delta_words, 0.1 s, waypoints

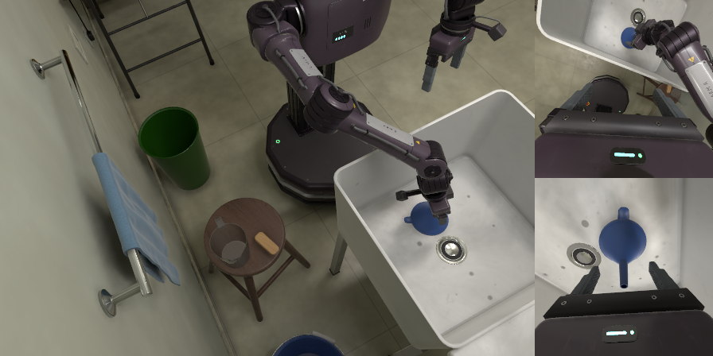R 387 1177 492, 29 96 4, -15 0 99, 90. L 341 811 685, -1 98 -20, -72 -15 -67, 110. Camera 1823, -9 88 46, 99 10 0

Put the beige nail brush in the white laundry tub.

R left 4 up 12 tipaway 0 L right 0 tipaway 1
